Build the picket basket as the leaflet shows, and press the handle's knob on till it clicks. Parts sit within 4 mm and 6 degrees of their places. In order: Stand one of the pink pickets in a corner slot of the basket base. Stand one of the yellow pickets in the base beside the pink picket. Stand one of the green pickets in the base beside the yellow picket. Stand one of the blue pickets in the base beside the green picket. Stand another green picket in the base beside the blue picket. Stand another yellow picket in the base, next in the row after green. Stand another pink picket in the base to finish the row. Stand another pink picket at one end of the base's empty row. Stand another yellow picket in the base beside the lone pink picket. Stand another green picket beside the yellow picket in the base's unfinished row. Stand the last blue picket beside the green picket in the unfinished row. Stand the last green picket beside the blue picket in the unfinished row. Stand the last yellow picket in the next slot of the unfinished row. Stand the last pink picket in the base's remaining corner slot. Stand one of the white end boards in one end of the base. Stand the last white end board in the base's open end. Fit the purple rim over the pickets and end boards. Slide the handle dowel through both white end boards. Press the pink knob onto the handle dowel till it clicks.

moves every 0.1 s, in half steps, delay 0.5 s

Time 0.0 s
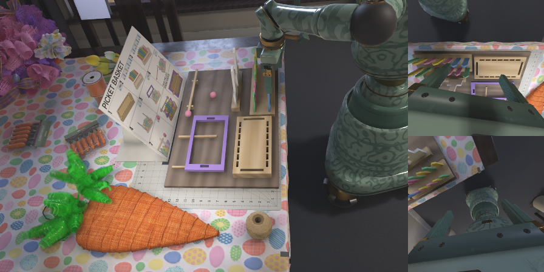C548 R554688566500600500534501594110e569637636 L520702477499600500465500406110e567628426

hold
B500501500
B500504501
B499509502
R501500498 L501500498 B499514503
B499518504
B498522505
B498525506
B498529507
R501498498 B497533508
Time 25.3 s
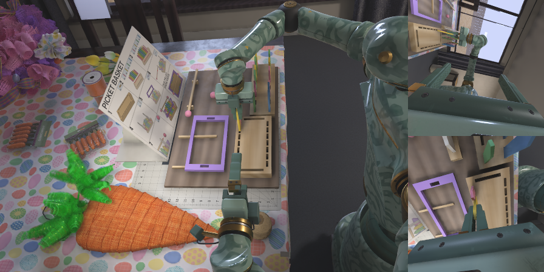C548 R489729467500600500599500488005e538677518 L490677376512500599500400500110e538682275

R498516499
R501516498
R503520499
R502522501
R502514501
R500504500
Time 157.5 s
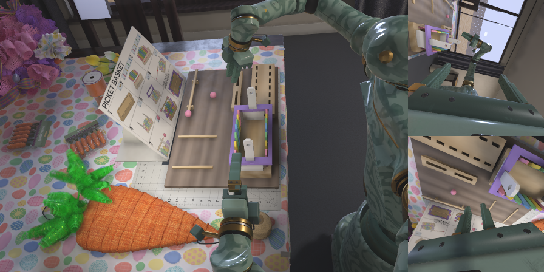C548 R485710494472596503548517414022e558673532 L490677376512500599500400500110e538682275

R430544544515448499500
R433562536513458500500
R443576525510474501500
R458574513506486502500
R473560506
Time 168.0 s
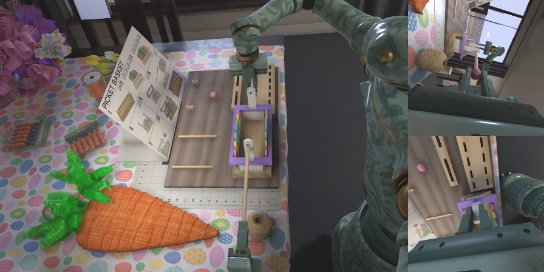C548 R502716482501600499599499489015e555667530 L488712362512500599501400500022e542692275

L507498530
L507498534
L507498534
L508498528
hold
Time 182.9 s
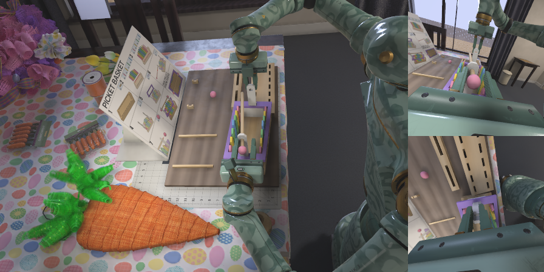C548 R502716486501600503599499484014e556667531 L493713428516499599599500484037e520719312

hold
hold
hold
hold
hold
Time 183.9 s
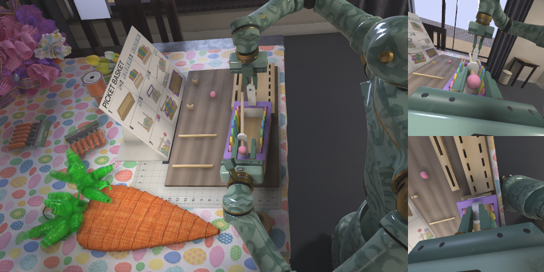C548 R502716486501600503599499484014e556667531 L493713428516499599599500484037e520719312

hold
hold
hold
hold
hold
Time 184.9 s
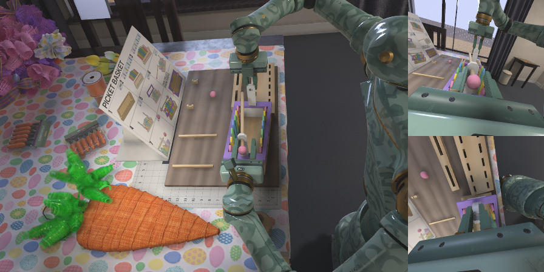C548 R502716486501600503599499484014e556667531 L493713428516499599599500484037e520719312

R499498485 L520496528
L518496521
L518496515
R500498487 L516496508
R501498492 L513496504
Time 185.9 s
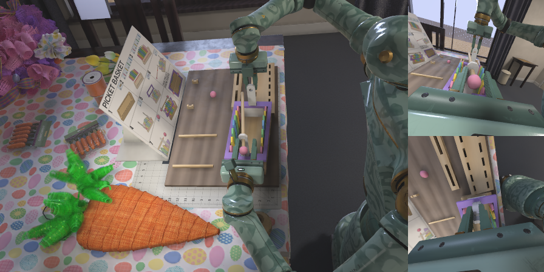C548 R502716485501600502599499485015e556667531 L494713428518498598598500482037e520719311

hold
hold
hold
hold
L501500498
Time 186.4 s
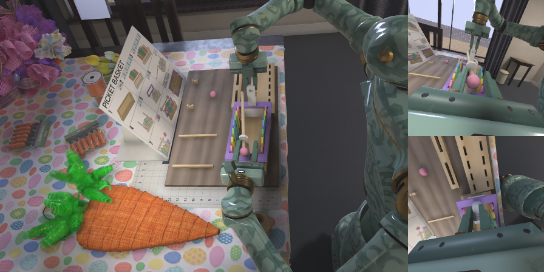C548 R502716485501600501599499486015e556667531 L495713426520498598598499480036e521719310

hold
hold
hold
L500498500
hold
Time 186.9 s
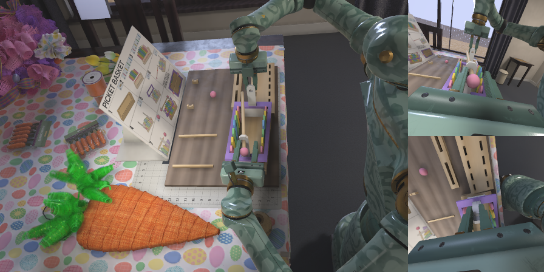C548 R502716485501600501599499486015e556667531 L495712426520497598598499480036e521719310

hold
hold
hold
hold
hold
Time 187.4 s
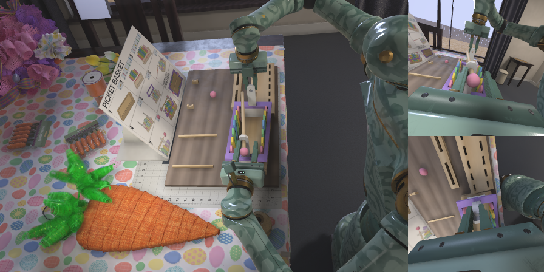C548 R502716485501600501599499486015e556667531 L495713426520497598598499480036e521719310

hold
hold
hold
hold
hold
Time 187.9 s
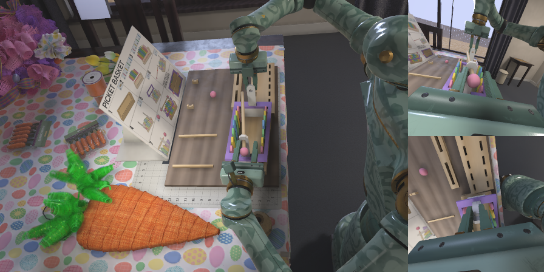C548 R502716485501600501599499486015e556667531 L495712426520497598598499480036e521719310

hold
hold
hold
hold
hold
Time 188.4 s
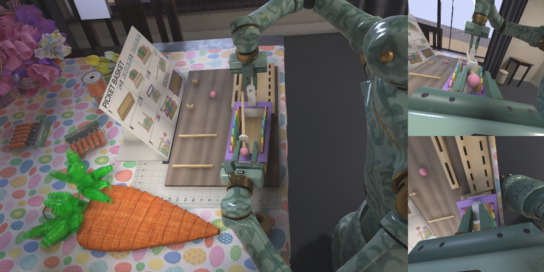C548 R502716485501600501599499486015e556667531 L495712426520497598598499480036e521719310

hold
hold
hold
hold
hold
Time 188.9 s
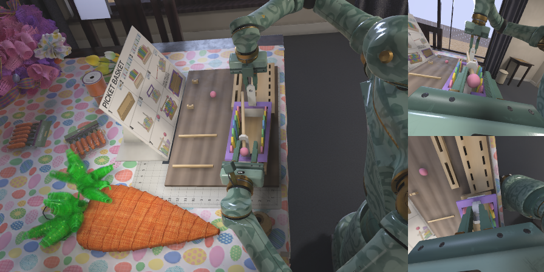C548 R502716485501600501599499486015e556667531 L495712426520497598598499480036e521719310

hold
hold
hold
hold
hold
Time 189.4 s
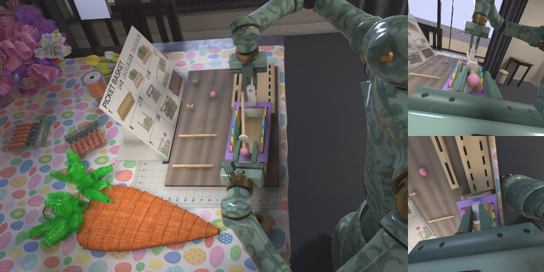C548 R502716485501600501599499486015e556667531 L495712426520497598598499480036e521719310

hold
hold
hold
hold
hold
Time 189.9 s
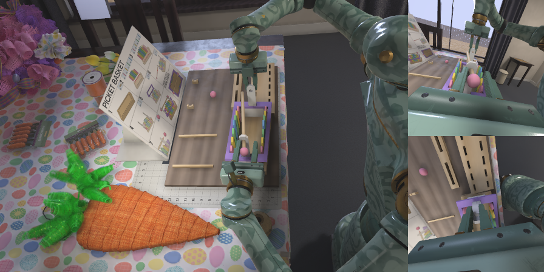C548 R502716485501600501599499486015e556667531 L495713426520497598598499480036e521719310

hold
R502474501 L494498500499500502508
R501448503 L485496501497498501500
R496448494500498500500 L487494506497496501500
R489462482500496500515 L493498515
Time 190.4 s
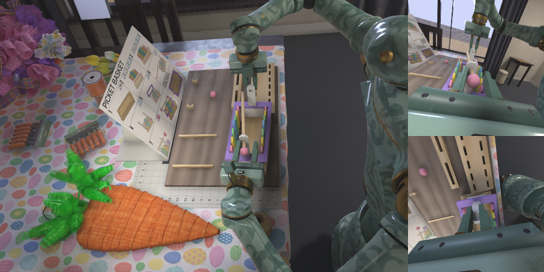C548 R502716485501600501599499486015e556667531 L495712426520497598598499480036e521719310

R479480461499492502500 L499498521
R470494444497490501500 L506498527499500502500
R470510444497490501500 L508498528
R477524456497490501500 L506500525
R487536477 L505500516
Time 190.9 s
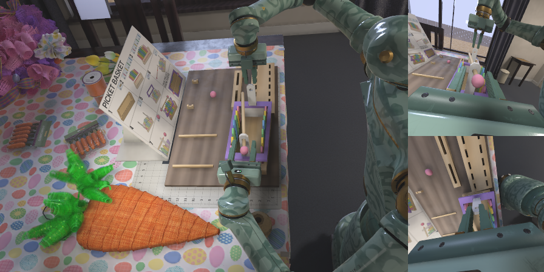C548 R502708484501600501599499487015e556663530 L492712427519499598598500481044e520718311

R497544491
R501546498
R502540501
R502522501
hold
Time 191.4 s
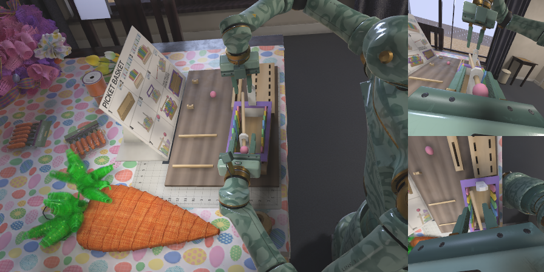C548 R495708472500600500600500496030e545662523 L493712433519499598598501481044e517718316

hold
hold
hold
hold
R501500498500500500470
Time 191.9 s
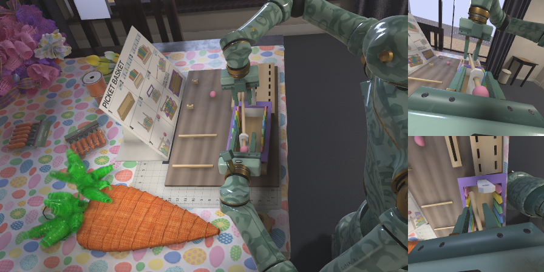C548 R494718471500600499600500496030e544668523 L493712434519499598598501481044e517718317

hold
hold
R502498501
R504498499
R509496497502502501500
R514496496502506501500
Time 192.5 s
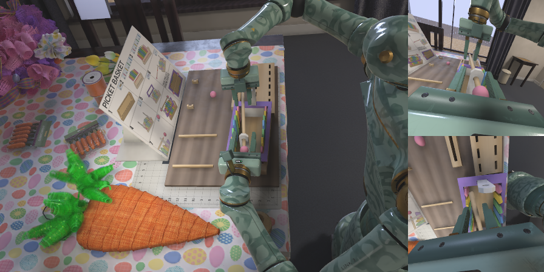C548 R494718471500600499600500496024e544668523 L493712434519499598598501481044e517718317

R516496497503510499500
R518496498503514499500 L500498500500500500490
R518496498503514499500
R515496499503510499500 L500498500
hold
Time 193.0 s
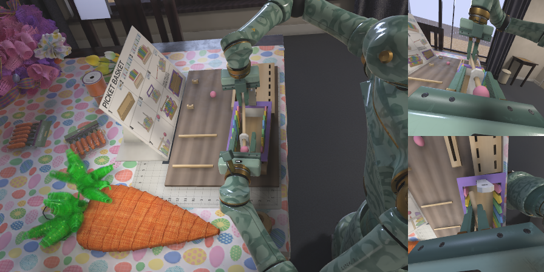C548 R495718471500600500600500495008e544668523 L493712434519499598598501481044e517718317

R503500499500502500500
L500500500500500500466
hold
hold
hold
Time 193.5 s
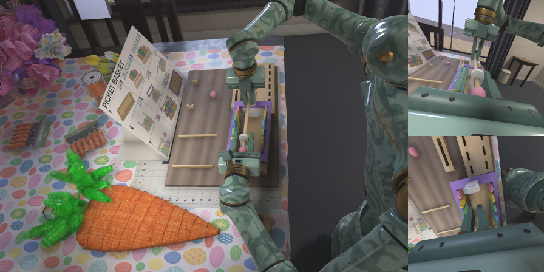C548 R499717470500600502599500484008e545667524 L493712434519499598598501481034e517718317

hold
hold
hold
hold
hold
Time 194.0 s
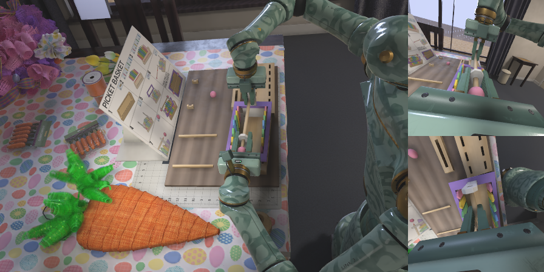C548 R499717470501600502599500483008e545667524 L493712434519499598598501481025e517718317

hold
hold
hold
hold
R503496499503498499500
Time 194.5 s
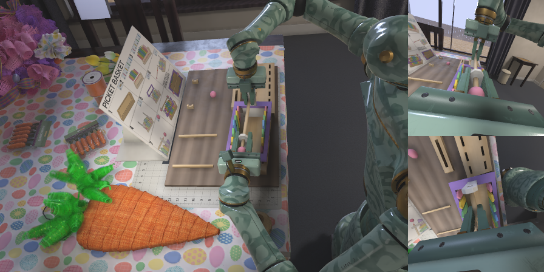C548 R499717470500600502599500483008e545667524 L493712434519499598598501481025e517718317

R503492499504500499500
R503494499504500499500
hold
hold
hold
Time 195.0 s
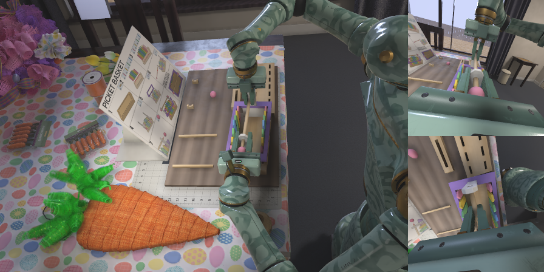C548 R499717470500600502599500483008e545667524 L493712434519499598598501481025e517718317

hold
hold
hold
hold
hold
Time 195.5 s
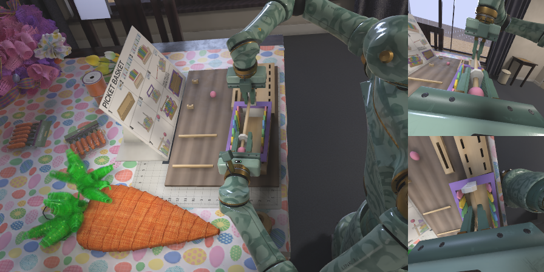C548 R499717470501600504598500482008e545666523 L493712434519499598598501481025e517718317

R499500502 L499500497
L498500493
R501500504 L498500489
R503500505 L497500484
R502500511
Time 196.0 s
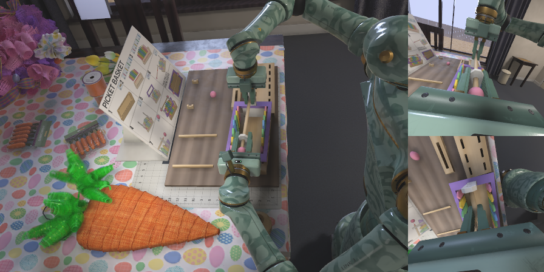C548 R499717470501600504598500482008e544666523 L493712434519499598598501481025e517718317

R504500518
R505500523
R506500521
R505500516
hold
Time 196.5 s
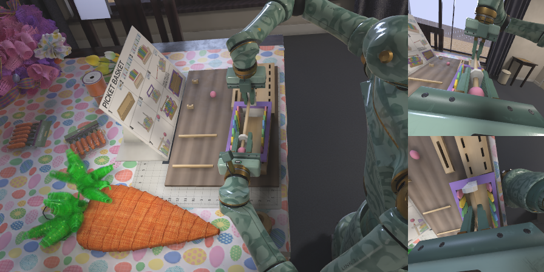C548 R499717470501600504599500483008e544666523 L493712434519498598598501481025e518719317

hold
hold
hold
hold
R503500516 L495500484
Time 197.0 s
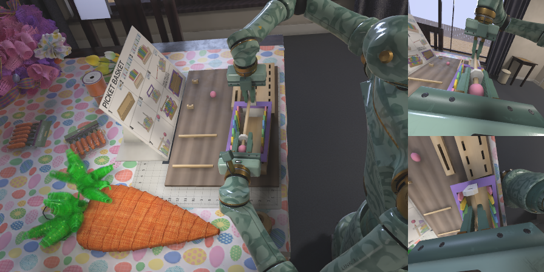C548 R500717472501600503599500483009e546667524 L493712434519499598598501481025e517719317

R503500522
R504500525 L495500484
R505500523
R505500523
R505500523
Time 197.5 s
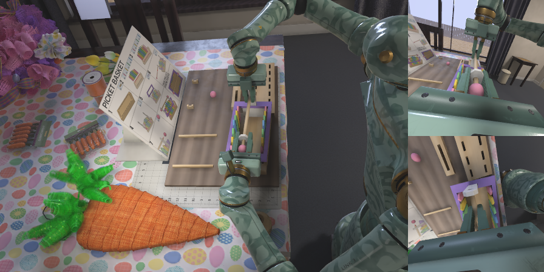C548 R500717472501600503599500483009e546667524 L493712434519499598598501481025e517719317

hold
hold
hold
hold
hold
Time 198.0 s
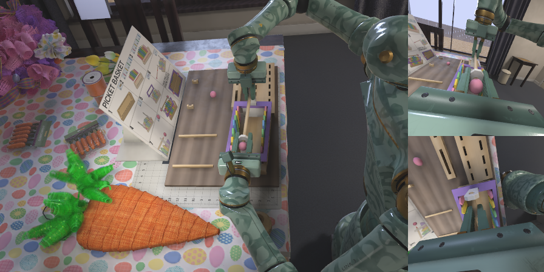C548 R500717475501600503599500483009e549667526 L493712433519499598598501481025e518719316

hold
hold
hold
hold
hold
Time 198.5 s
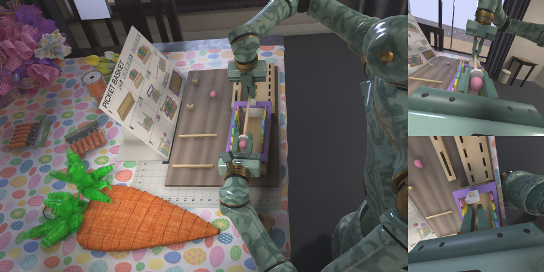C548 R500717476501600503599500483009e549667527 L493712433519499598598501481025e518719316

R502500507 L497500491
R501500503 L498500493
R501500498 L499500497
R499500496502500501515 L498500499498500499511
L499500502
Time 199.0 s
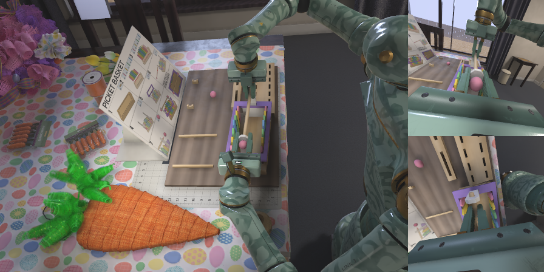C548 R500717476501600503599500483009e549667527 L493712433519499598598501481025e518719316

R501500498
hold
R503494499
R502474501 L503498509
R501452503 L506498519
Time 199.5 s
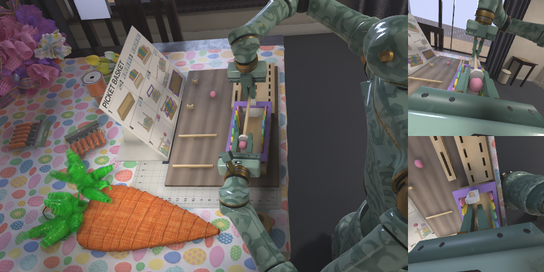C548 R500717476501600504599500483017e549667526 L493712433519499598598501481036e517718316

R502446507 L507500523
R503456516498500499500 L507500523501500503500
R507474536496500501500 L505500523
R511490554493500502500 L506500521
R512504553493500502500 L504500512
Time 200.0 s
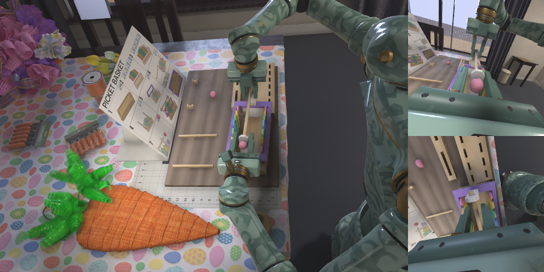C548 R500715476501600504599500483024e549665526 L493712434519500598598500481036e517718317

R508514539496500501500
R502528518
R501540503
R501544496500500500500 L500498500
R501536496
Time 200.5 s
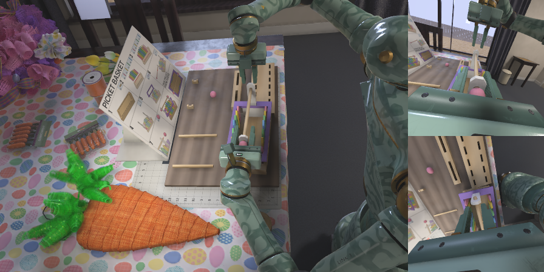C548 R501705483500600501599500483024e555662529 L494712440519499598598501481036e516719322

R501520496
R501506498
hold
hold
R503498499499500502491
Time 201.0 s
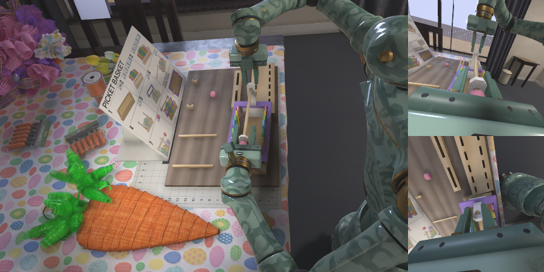C548 R502714488500600499599500483024e559667532 L494712441519499598598501481036e516719322

R503496497
R503496497500500500500
R501498496
R500500494 L502498501
R499498489 L501498503
R499498489 L503498503
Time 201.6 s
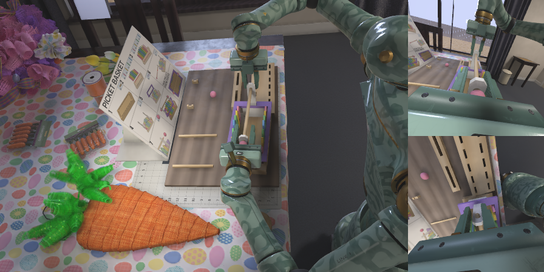C548 R502716488499600498599501483024e559668532 L494712441519499598598501481036e516719322

R499498489 L501498503
hold
R501500496
hold
hold
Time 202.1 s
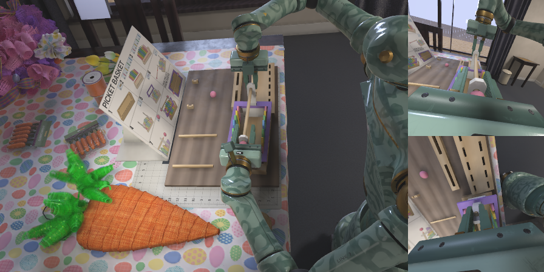C548 R502716486499600498599501483015e558668532 L494712441519499598598501481036e515719323

R501498504500500500525 L502498501500500500492
R501498509 L503498503500500500464
hold
hold
R502498501
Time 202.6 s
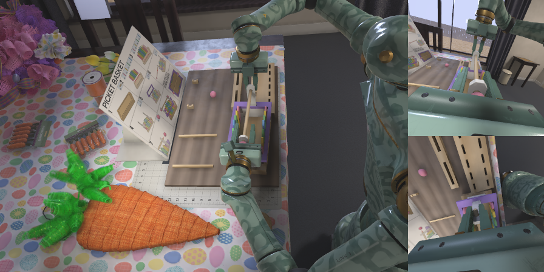C548 R502716485499600498599501483015e557668532 L494712442519499598598501481036e515719323

R502494501
R502474501
R499454502
R489454509
R476468521500498500500
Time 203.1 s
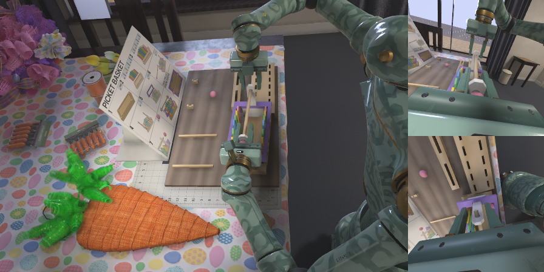C548 R502716486499600498599501483040e558668532 L494712442519500598598501481025e515719323

R458492537501496498500
R445510549501496498500
R437528555502496501500
R436544559502496501500
R440558554502496501500
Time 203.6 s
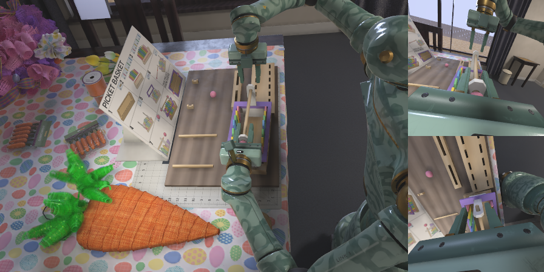C548 R501709487499600498599501483040e558665531 L494712442519499598598502481025e515719323

R444568549
R449574544
R452578541
R453578539
R456572538
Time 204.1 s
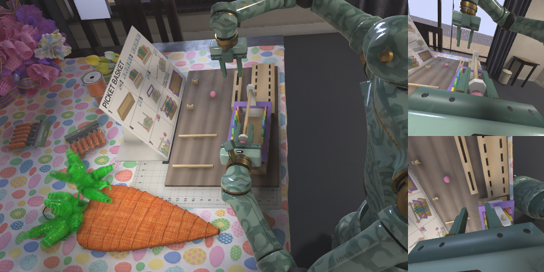C548 R486713500500600499599499487040e552665528 L494712442519499598598501481025e515719323

R466556531
R478540520
R488522511
hold
hold
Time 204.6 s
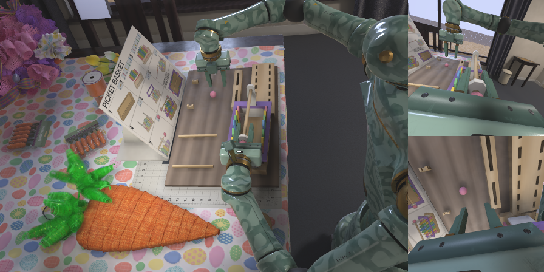C548 R472732512501600499599499488040e543674523 L494712442519500598598501481025e515719323

hold
R503518505
R502536511
R502538513
R501532509
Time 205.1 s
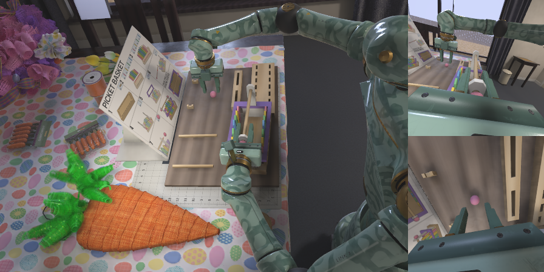C548 R466742517500600500599500488040e538679518 L494712442519499598598501481025e515719323

R501518504
hold
hold
R502498501500500500460
hold
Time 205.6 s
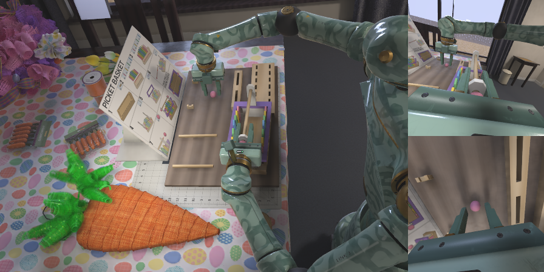C548 R467748519500600500599500488040e538682518 L494712442519500598598501481025e515719323

hold
hold
hold
hold
R501468498497500501500
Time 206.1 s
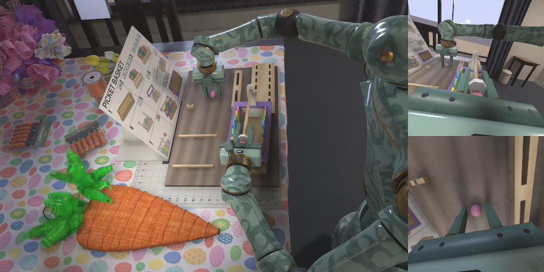C548 R467750520500600500599500488034e538683518 L494712442519499598598501481025e515719323

R503436499491500501500
R506426496480500502500
R508432490467500504500
R509442486456502506500
R511452485449502506500
R513460485447502507500
R513466485447502507500
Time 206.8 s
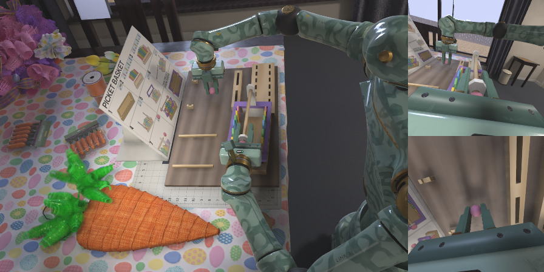C548 R467744520499600497599500488022e539680519 L494712442519499598598501481025e515719323

R516468482445502507500
R521470482445500507500
R530470480447500507500
R537472477447502507500
R549472472447502507500
